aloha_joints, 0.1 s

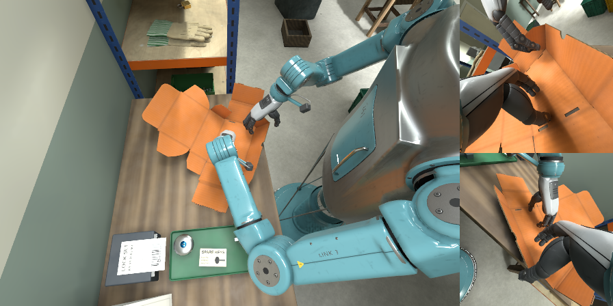R joints 35 20 -49 126 26 -103 32, 370 -60 79, -18 -11 -98, 85 49 -21, 75, tips 16 2 125, 21 92 126, 4 91 126. L joints 44 26 -53 95 58 -62 -36, 474 49 18, 15 1 -99, -17 99 -1, 52, tips 15 -12 124, 21 -80 125, 4 -79 126. Torso joints 307. Base. Camera 342 406 684, 15 -47 -87, -94 -34 2
[0.774, 0.452, -0.928, 1.656, 1.018, -1.085, -0.629, 0.54, 0.015, -0.012, 0.124, 0.021, -0.080, 0.125, 0.004, -0.079, 0.126, 0.610, 0.349, -0.857, 2.198, 0.447, -1.797, 0.560, 0.78, 0.016, 0.002, 0.125, 0.021, 0.092, 0.126, 0.004, 0.091, 0.126, 0.307, 0.000, 0.000, 0.000]

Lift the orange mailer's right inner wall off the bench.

[0.768, 0.451, -0.935, 1.634, 1.014, -1.078, -0.643, 0.39, 0.016, -0.023, 0.123, 0.021, -0.073, 0.125, 0.004, -0.076, 0.125, 0.558, 0.367, -0.889, 2.143, 0.391, -1.697, 0.551, 0.78, 0.015, 0.002, 0.125, 0.021, 0.092, 0.126, 0.004, 0.092, 0.126, 0.306, 0.000, 0.000, 0.000]
